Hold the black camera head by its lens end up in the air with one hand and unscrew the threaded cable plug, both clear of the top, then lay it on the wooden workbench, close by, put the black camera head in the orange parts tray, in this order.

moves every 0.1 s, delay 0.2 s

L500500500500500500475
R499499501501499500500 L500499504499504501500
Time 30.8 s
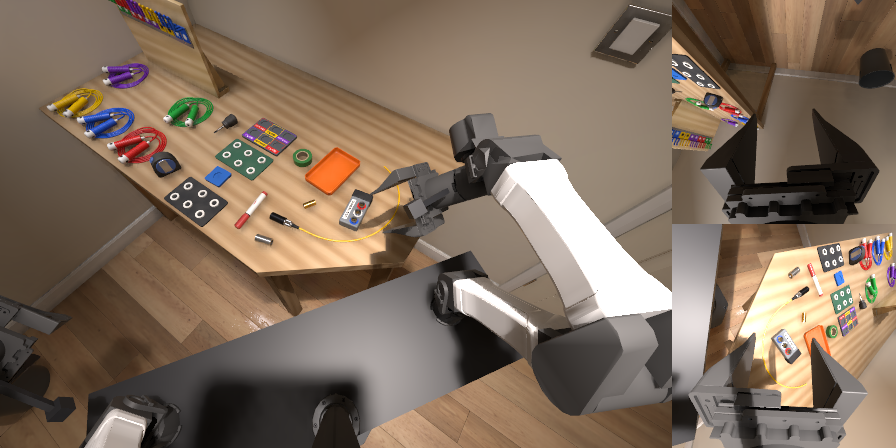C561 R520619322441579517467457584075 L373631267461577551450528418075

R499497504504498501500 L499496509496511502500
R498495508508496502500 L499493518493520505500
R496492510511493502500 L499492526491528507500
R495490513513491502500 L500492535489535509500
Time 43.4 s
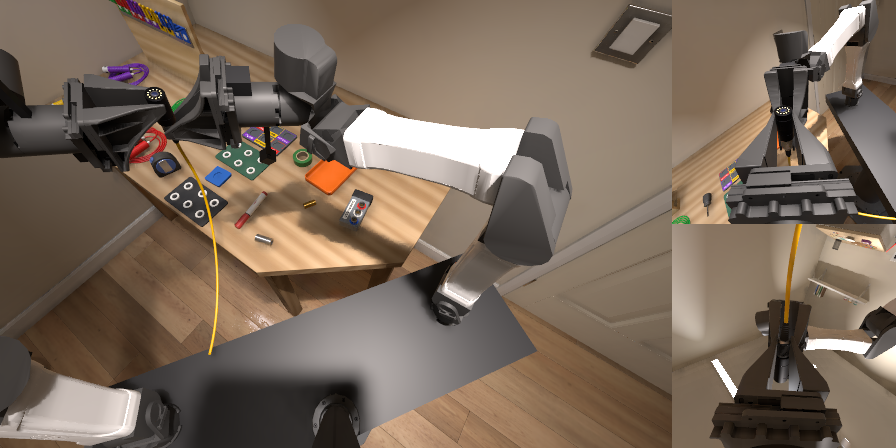C561 R438568327402483492507508401017 L445556326592522533531512406022

R502497505490558506500
R503498504492555505500
R502498501493550504500
R500499498494542502500
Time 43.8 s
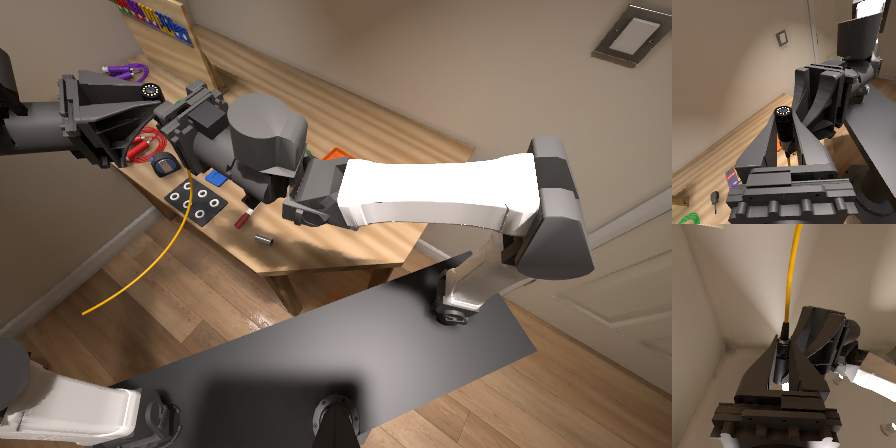C561 R438568330426482565436491424017 L445556327591522535532516406022

R498500498496534500500
R496502498498523498500
R494502498499514497500
R491500499501505498500
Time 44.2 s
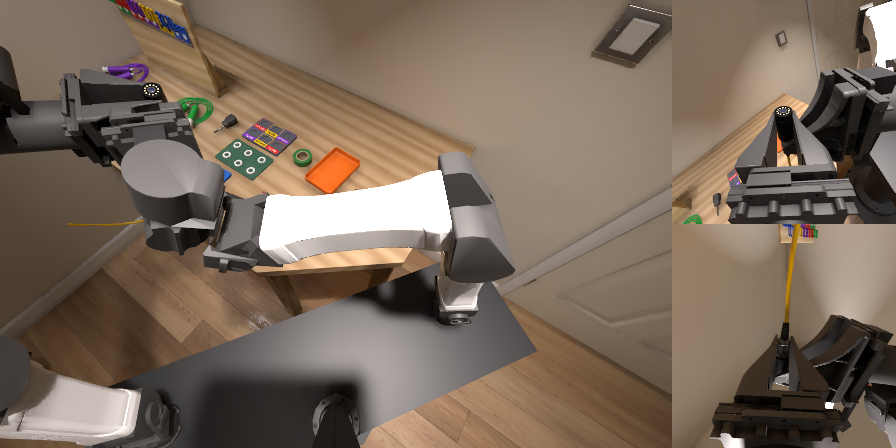C561 R441568330476489596405480474017 L445556327591522534531516406022

hold
hold
hold
hold
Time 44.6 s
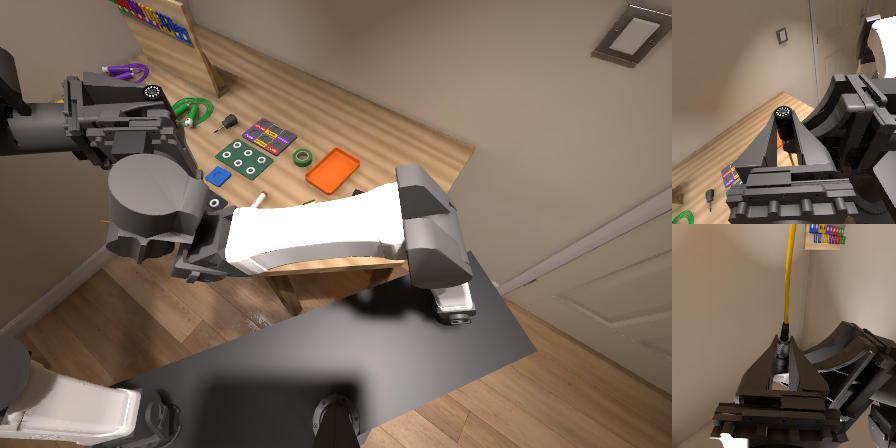C561 R442569330489493599403481487016 L445556327591523534532512406022

hold
hold
hold
hold
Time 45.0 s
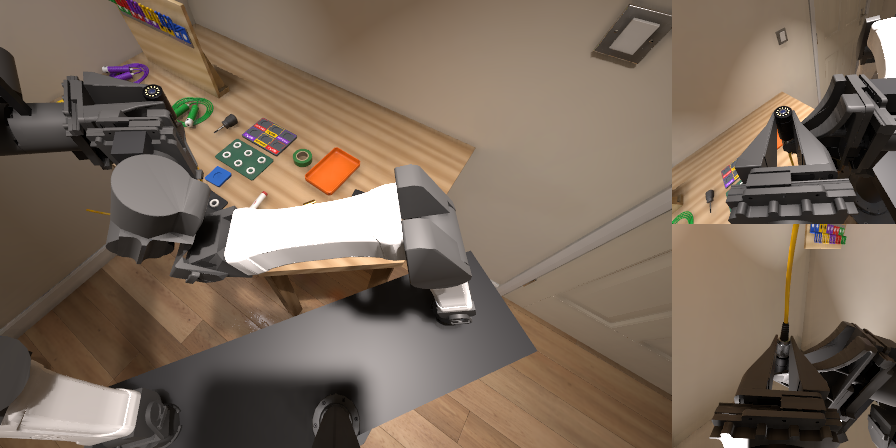C561 R442570330488493599402483487017 L445556327591523534532512406022

hold
hold
hold
hold
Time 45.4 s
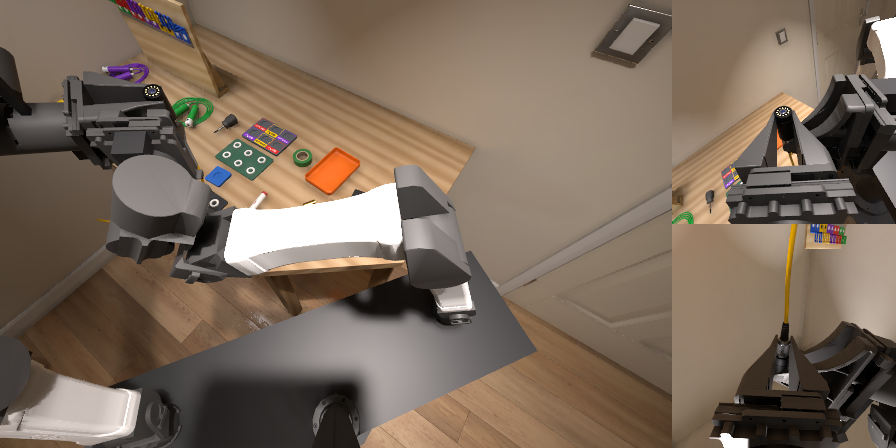C561 R442570330488493599402484487017 L445556327591523534532512406022

hold
hold
hold
hold
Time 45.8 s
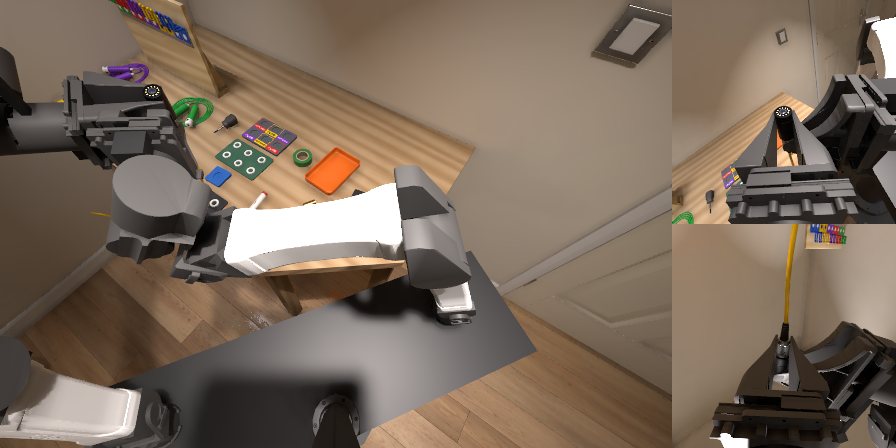C561 R442570330488493599402484487017 L445556327591523534532512406022

hold
hold
hold
hold
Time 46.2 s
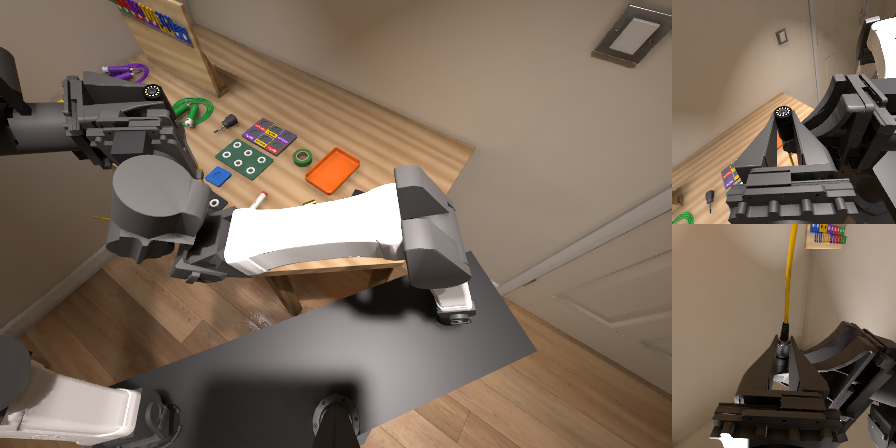C561 R442570330488493599402484487017 L445556327591523534532512406022

hold
hold
hold
hold
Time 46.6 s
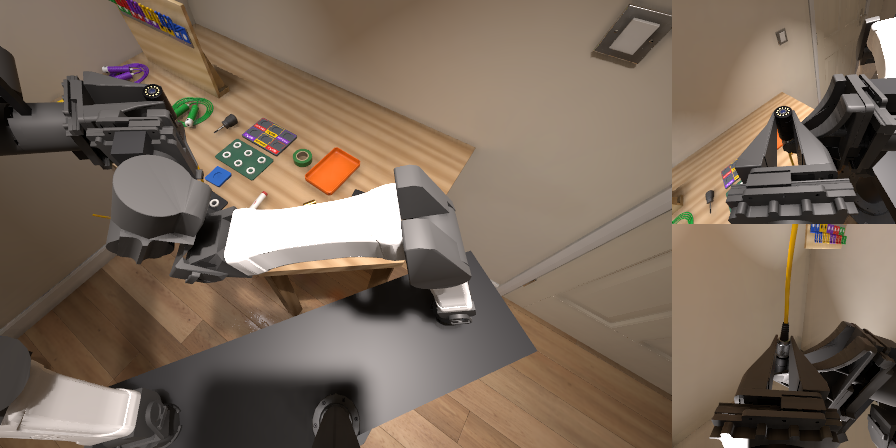C561 R442570330488493599402484487017 L445556327591523534532512406022

R497495498504491502500
R503496495504489502516
R503497495504490502500
R499497496
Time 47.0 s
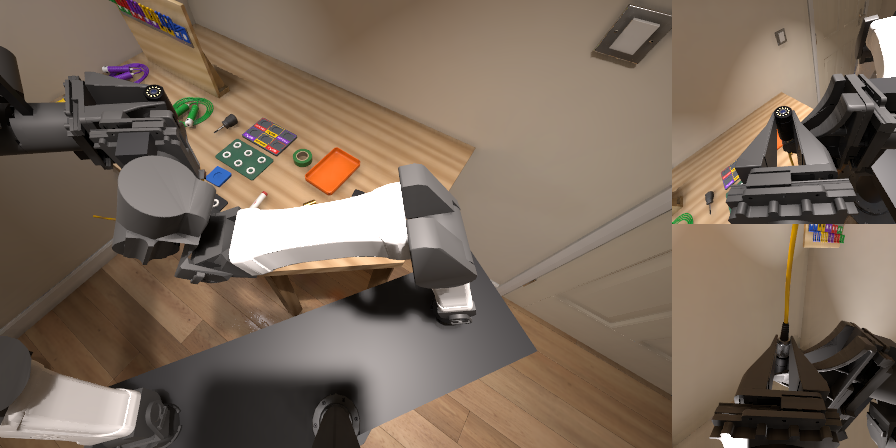C561 R443570329485491598403484484017 L446556327591523534531513406022

hold
R496497499501496502500
R496496500502492501500
R495496500503486500500
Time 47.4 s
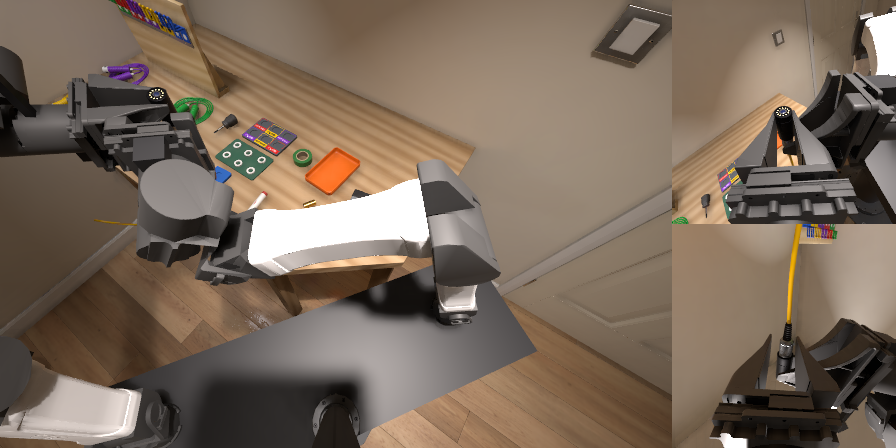C561 R444570328480490597404484479032 L446556326592523533531511406022

R494496500504477500500
R493497500505469500500
R493497499507461500500
R493498498508455499500
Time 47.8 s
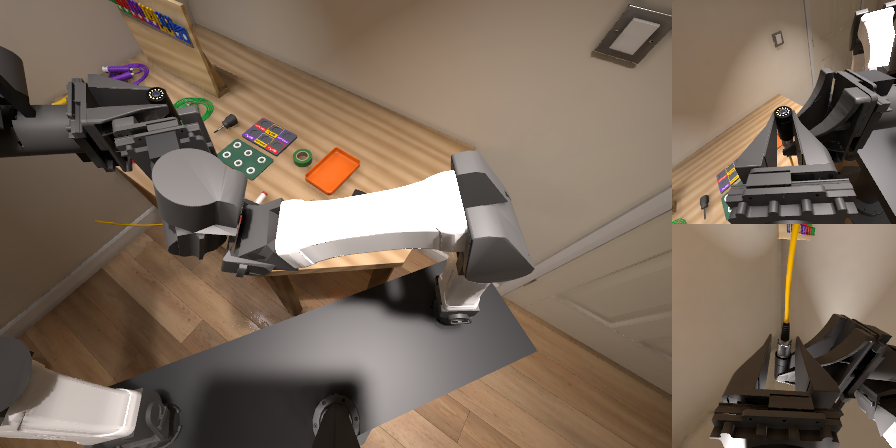C561 R443569329461486591409488459032 L446556326592522532530511405022

R493499497508450498500
R493501496509446496500
R494503495509444495500
R495504494509445494500
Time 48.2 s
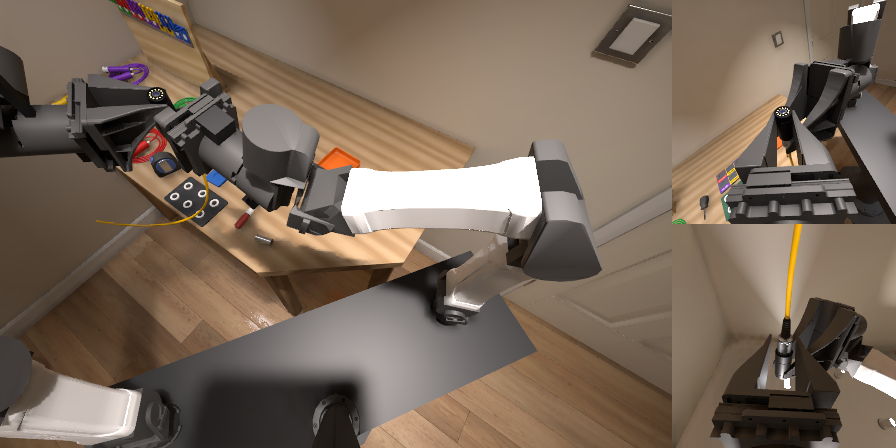C561 R440568329417478551448497415033 L446556326592522532530511405022

R497506494509448494500
R499508495508451493500
R500507496507457494500
R501504497507464495500
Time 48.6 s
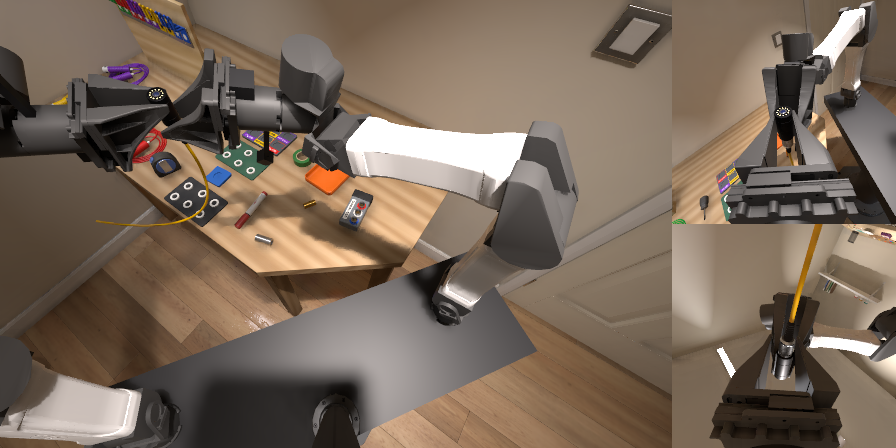C561 R438568327404480482516512402033 L446556326592522532530511405022

R500504497505472496500
R500503498504481497480
R500503499502489498500
hold
